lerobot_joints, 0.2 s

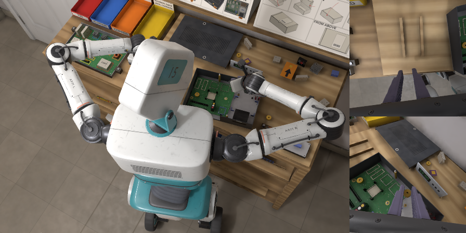R joints 112 71 -124 131 -119 45 43, 468 -219 104, 53 28 -80, 48 -88 1, 20. L joints 112 40 -114 111 -77 76 51, 421 170 108, -1 0 -100, -25 -97 0, 26. Torso joints 378. Base. Camera -377 -226 1448, 42 17 -89, 17 -98 -10
{"right_j1.pos": 111.6, "right_j2.pos": 71.3, "right_j3.pos": -123.6, "right_j4.pos": 131.3, "right_j5.pos": -119.0, "right_j6.pos": 45.4, "right_j7.pos": 42.8, "right_grip.pos": 15, "left_j1.pos": 111.5, "left_j2.pos": 40.2, "left_j3.pos": -113.8, "left_j4.pos": 110.8, "left_j5.pos": -77.4, "left_j6.pos": 75.8, "left_j7.pos": 50.9, "left_grip.pos": 20, "t1.pos": 378.2, "forward.pos": 0.0, "left.pos": 0.0, "turn_left.pos": 0.0}

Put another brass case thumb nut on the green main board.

{"right_j1.pos": 109.8, "right_j2.pos": 72.4, "right_j3.pos": -123.7, "right_j4.pos": 133.3, "right_j5.pos": -115.5, "right_j6.pos": 41.9, "right_j7.pos": 32.5, "right_grip.pos": 12, "left_j1.pos": 111.5, "left_j2.pos": 40.2, "left_j3.pos": -113.8, "left_j4.pos": 110.8, "left_j5.pos": -77.4, "left_j6.pos": 75.8, "left_j7.pos": 50.9, "left_grip.pos": 20, "t1.pos": 377.6, "forward.pos": 0.0, "left.pos": 0.0, "turn_left.pos": 0.0}
